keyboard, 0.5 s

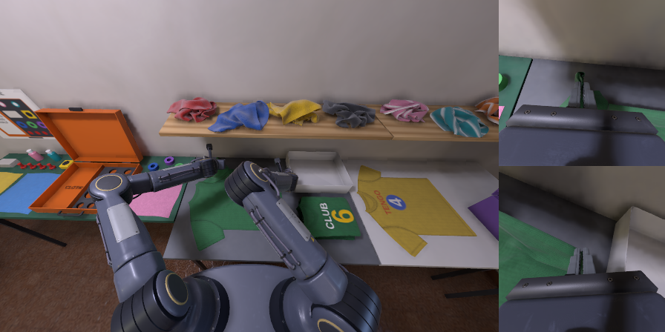R 147 707 574, -7 68 73, 91 -26 33, 4. L -173 667 628, 2 65 76, 100 0 -2, 5. Base. Head 0 48. Camera 774, 0 74 67, 100 0 0

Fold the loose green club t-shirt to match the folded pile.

R> f7 w28 k3 e14 j10 z2 L> f16 w44 k4 z2
